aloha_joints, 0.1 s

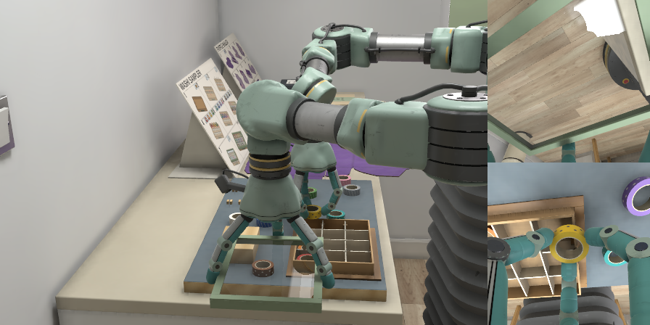R joints 91 24 -101 107 -121 95 6, 455 -72 79, 0 0 -100, -67 -74 0, 34, tips 0 -25 146, 23 13 146, -20 12 146. L joints 94 45 -95 92 -121 106 -83, 537 279 134, 0 0 -100, -10 -100 0, 142, tips 0 92 139, 82 -48 138, -82 -48 138. Torso joints 344. Base. Camera 529 1103 578, 5 -95 -32, -100 -4 -4
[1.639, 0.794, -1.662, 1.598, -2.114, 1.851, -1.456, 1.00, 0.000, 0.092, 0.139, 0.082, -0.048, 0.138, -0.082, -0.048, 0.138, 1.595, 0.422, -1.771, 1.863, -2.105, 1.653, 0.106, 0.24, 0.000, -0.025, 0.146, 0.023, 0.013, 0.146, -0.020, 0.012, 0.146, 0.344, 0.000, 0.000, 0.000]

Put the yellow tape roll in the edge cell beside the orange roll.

[1.639, 0.794, -1.662, 1.599, -2.114, 1.851, -1.456, 1.00, 0.000, 0.090, 0.141, 0.076, -0.045, 0.142, -0.076, -0.046, 0.141, 1.583, 0.284, -1.760, 1.747, -2.094, 1.659, 0.112, 0.14, 0.000, -0.019, 0.144, 0.014, 0.008, 0.143, -0.013, 0.008, 0.143, 0.344, 0.000, 0.000, 0.000]
